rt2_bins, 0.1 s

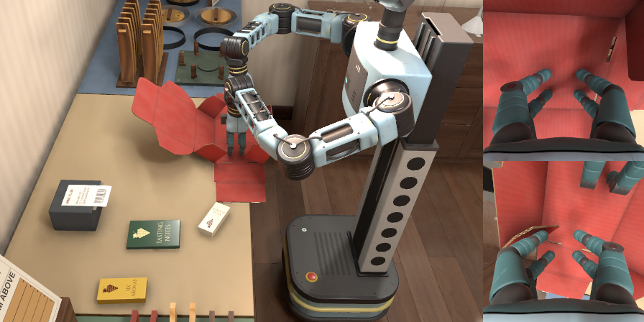R 439 -97 885, -15 12 -98, 96 24 -12, 35, tips 18 -29 130, 19 22 131, -19 22 131, -19 -22 131. L 464 42 838, 0 0 -100, -5 100 0, 35, tips 18 25 131, 19 -26 131, -19 -26 132, -19 25 132. Base. Camera 518 1216 1803, -5 -75 -66, -100 2 5

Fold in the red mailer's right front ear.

0 133 126 134 124 123 150 175 128 128 129 128 128 128 128 128 128 128 128 128 128 128 128 128 128 128 160 128 128 128 128 128 128 128 129 128 128 128 128 128 128 128
